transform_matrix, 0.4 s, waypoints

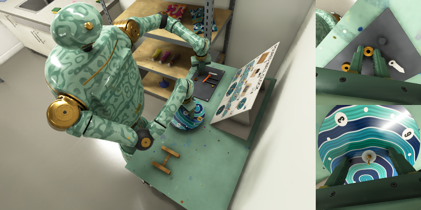R 372 95 59, -1 -1 -100, -87 50 0, 80. L 361 432 22, 0 0 -100, 90 43 0, 20. Base. Camera 571 -381 903, -35 46 -82, 91 38 -18
right matrix: -0.497 -0.868 -0.011 0.372 -0.868 0.497 -0.009 0.095 0.013 0.005 -1.000 0.059; gripper: 0.080
left matrix: -0.427 0.904 0.001 0.361 0.904 0.427 -0.002 0.432 -0.003 0.000 -1.000 0.022; gripper: 0.020
base: 0.000 0.000 0.000

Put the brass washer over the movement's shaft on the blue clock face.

right matrix: -0.497 -0.868 -0.015 0.371 -0.868 0.497 -0.006 0.070 0.013 0.010 -1.000 0.096
left matrix: -0.428 0.904 0.002 0.362 0.904 0.428 -0.002 0.384 -0.003 0.001 -1.000 0.058; gripper: 0.000
